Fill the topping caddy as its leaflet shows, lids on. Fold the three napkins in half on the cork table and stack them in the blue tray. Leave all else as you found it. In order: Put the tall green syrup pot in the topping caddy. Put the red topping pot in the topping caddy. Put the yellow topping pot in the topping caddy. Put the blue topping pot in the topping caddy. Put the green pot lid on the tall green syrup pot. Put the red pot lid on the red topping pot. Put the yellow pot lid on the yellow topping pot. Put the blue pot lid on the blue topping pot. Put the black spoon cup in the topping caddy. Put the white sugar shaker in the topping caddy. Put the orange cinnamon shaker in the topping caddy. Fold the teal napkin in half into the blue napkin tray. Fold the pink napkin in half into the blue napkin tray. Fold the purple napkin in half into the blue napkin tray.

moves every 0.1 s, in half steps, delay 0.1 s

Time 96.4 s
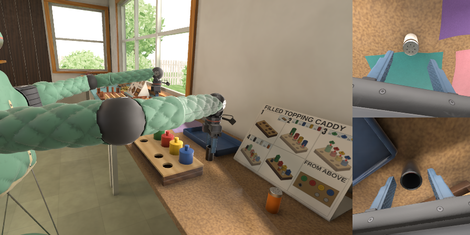C516 R544600461500600500512500401060e464535361 L468582620500600500512500401064e343548619

hold
hold
R497496496500500500471
hold
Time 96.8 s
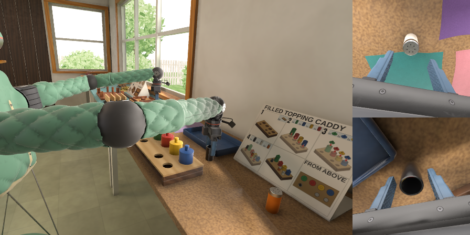C516 R544602461500600500512500401060e464536361 L468582620500600500512500401064e342548619

hold
hold
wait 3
R498496499500500500490
hold
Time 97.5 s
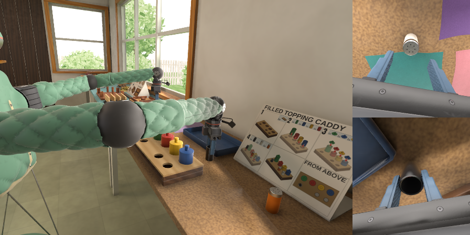C516 R544602461500600499512499401037e464536361 L468582620500600500512500401064e342548619

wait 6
R496496498
hold
hold
R498496499
hold
R496494498
R497486496
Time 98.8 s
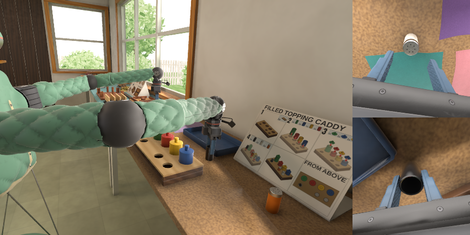C516 R543601461500600499512499401037e464536361 L468582620500600500512500401064e342548619

R499474497
R498458499e497488523
R496446498
R496434498
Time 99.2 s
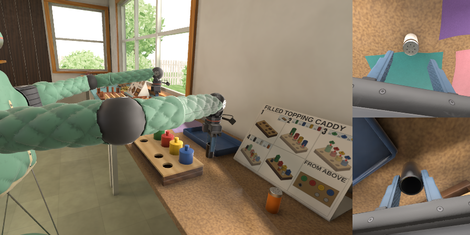C516 R543594461500600499512500401037e463531362 L468582620500600500512500401064e342548619

R496430498
R488432498
R475436501
R453438503
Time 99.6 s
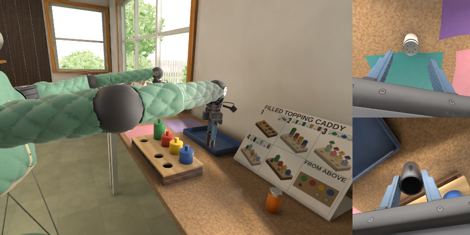C516 R542581461500600499512499401037e462524361 L468582620500600500512500401064e343548619

R434442506
R422448507e491472486
R419452508e489472486
R414456510e492476489
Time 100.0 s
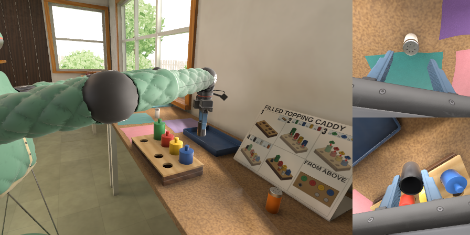C516 R527569463500600499512499401037e459516354 L468582620500600500512500401064e343548619

R412462513e493482492
R412472518e495486497
R410478521e495488502
R407486524e497492505
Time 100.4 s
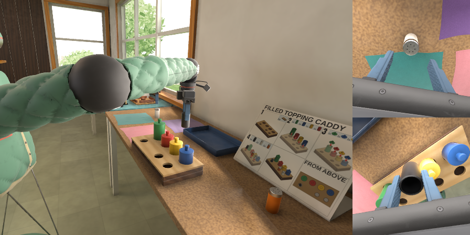C516 R508563466500600499512499401037e457510349 L468582620500600500512500401064e343548619

R407492524e499494511
R408494525e500494513
R408496525502500501500e501494516
R410496526e501494521
